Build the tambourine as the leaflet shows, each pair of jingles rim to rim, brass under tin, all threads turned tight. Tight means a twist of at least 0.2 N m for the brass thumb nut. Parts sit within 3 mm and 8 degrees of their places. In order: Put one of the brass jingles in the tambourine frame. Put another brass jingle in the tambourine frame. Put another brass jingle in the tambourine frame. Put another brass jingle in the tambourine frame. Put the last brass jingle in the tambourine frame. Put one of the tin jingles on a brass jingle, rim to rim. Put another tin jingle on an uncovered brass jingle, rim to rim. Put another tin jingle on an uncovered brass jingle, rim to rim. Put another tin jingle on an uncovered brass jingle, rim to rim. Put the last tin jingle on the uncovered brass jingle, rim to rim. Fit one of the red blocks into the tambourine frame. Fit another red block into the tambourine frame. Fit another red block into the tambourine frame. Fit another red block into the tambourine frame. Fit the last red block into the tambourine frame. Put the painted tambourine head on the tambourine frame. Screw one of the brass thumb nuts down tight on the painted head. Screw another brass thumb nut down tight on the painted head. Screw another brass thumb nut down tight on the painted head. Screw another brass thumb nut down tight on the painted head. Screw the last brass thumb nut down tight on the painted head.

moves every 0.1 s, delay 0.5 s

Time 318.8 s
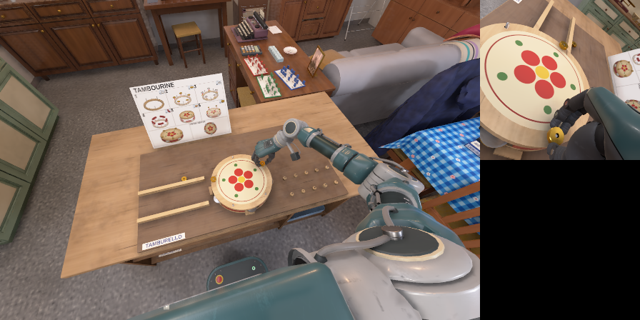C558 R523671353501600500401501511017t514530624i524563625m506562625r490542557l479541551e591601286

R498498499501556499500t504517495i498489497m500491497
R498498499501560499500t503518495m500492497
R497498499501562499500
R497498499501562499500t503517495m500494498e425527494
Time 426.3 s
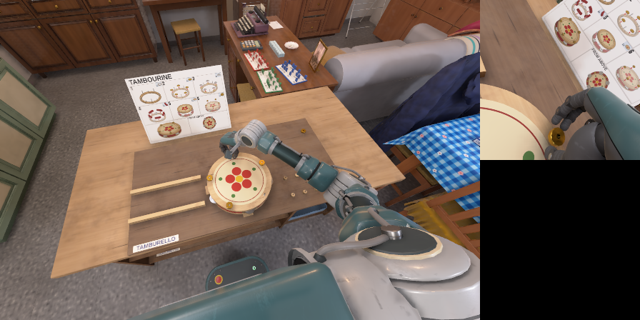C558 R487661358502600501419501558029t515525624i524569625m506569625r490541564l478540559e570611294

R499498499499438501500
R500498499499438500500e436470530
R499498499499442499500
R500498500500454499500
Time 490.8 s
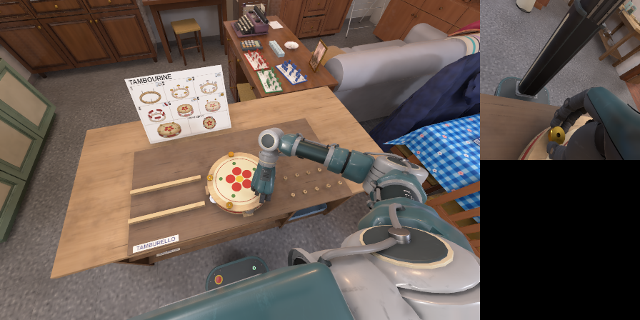C558 R522662313501600501472501404016t515531624i524562624m506563624r490540562l479539556e588596294

R499498500501550501500t503518494m500491496l500501499
R500498500501545501500t502517495i499493498r499501499l500501499e515485480
R500498500501540500500t502515495i499493498m500492497e511496478
R501499499501538500500i499494498r499501499l500501499
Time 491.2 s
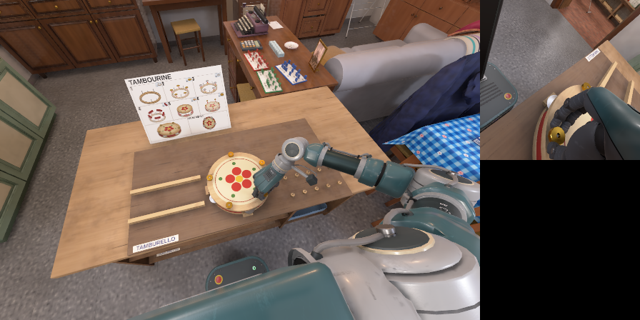C558 R521661313502600501407502464016t515531624i524562624m506563625r491540558l479540553e604587280

R501499499501539500500t501514496r500501499e503514472
R500499498500541500500r500502499
R500499498500543500500t501515495i499492497m499491496
R499499499501550499500
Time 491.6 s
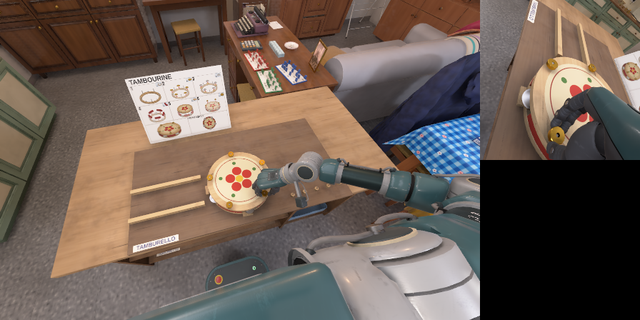C558 R522661314501600501403501526017t516531624i524563625m507564625r490542557l479541551e611582272

R498499499501557499500
R498499499501562499500
R498499499500563499500t501518494i498492498m500490496
R498499499500563499500t501519494i498491498m500489496
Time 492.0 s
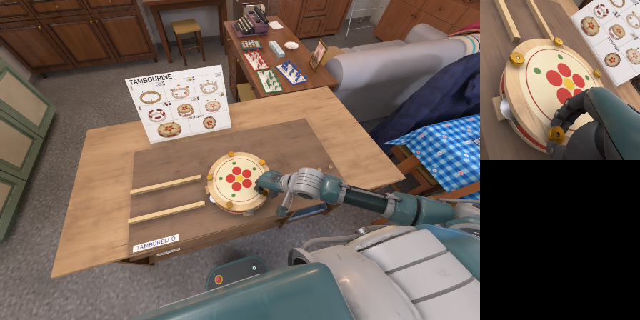C558 R522661313500600500426500567017t516532624i524563625m507564625r490543556l478542551e611588263

R498499500500561499500i498490497
R498500499500551499500e427530497
R499500499500537499500t501517494i499492497m499490496
R499500499500520499500t501515495i499493498m499491496
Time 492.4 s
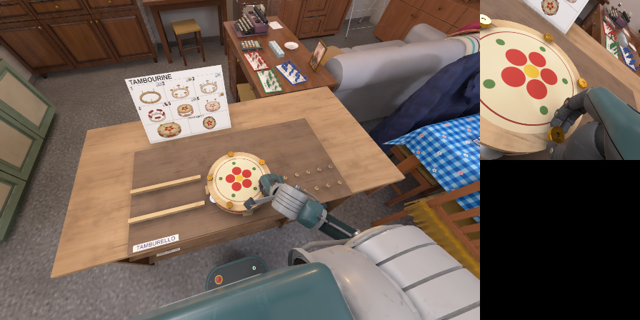C558 R522661314500600501506499600017t516531624i524563625m506564625r490543556l478542551e587620239

Ri499494498
Rt501514496m499492497
hold
hold
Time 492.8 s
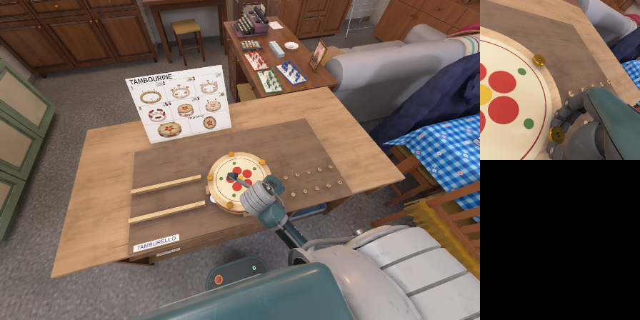C558 R522661313500600501566499575017t516531624i524562625m507564625r490543556l478542551e563632234

R499500499500499500500t500507498i499497499m500496498
R499499499500497500500t500501500i500500501m501500500
R499499499500493500500t500499500i500501500m500501500
R499499499500486500500t500499500i500501500m500501500
R499500499500475500500t500498500i500502500m500502500
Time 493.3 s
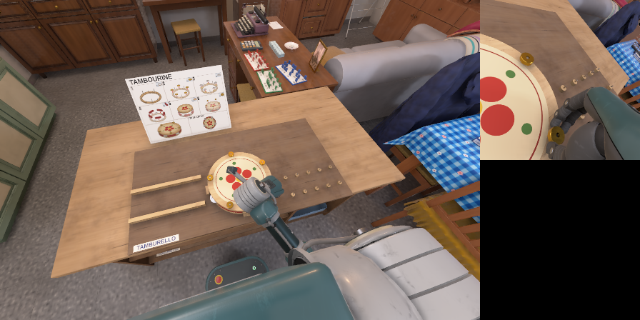C558 R522661313501600501574499567017t516531624i524562625m506563625r490543556l478542551e556634235

R500500498500463500500t500497500i500503500m500503500e554480501
R501499498500451500500t500496500i500503500m500504500
R501498499500443500500m500502500e584453518
R500498500500439501500
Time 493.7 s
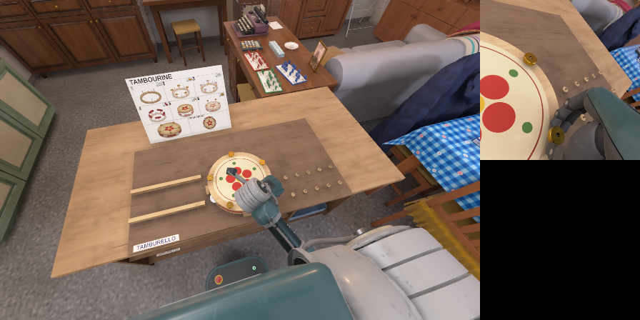C558 R522661313501600500567499574021t516529624i524564625m506565625r490543556l478542551e559634235

R500498501500439501500i500501500r500499502l500499501e578428545
R498498501500438501500t499500500r500498506l501498505
R498498501500440501500i500501500r500498504l500498504
R498498501499447501500m500501500r500498506l500500504
